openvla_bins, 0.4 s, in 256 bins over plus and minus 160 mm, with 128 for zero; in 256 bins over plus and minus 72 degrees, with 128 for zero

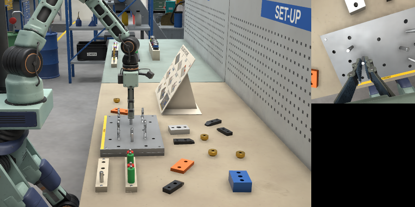R -102 39 1755, -1 96 29, 7 29 -96, 10. Base. Camera 630, 1 -96 -29

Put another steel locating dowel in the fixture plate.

128 135 130 128 128 128 0 128 128 128
